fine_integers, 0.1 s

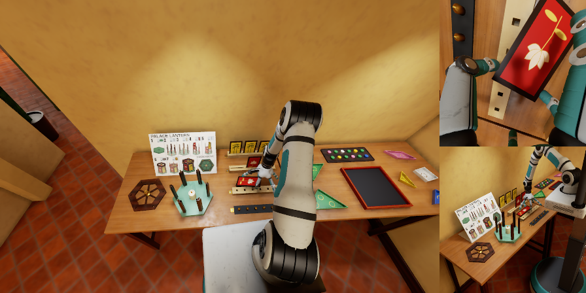R 470 -143 885, -19 10 -98, 68 -70 -21, 131, tips 0 -47 147, 108 -36 131, 33 47 147, -68 94 130, -111 -36 130. Base. Camera 20 176 1816, 64 -8 -76, -13 -99 0
47032,-14309,88483,-27445,-11273,2133,13101,0,-4697,14737,10840,-3556,13133,3327,4698,14700,-6798,9398,13024,-11122,-3631,12970,0,0,0

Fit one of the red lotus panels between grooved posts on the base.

47567,-13677,89793,-27852,-11442,1620,11564,0,-4503,14699,10975,-3531,13017,3173,4345,14677,-6795,9409,13015,-11117,-3608,12997,0,-1,0
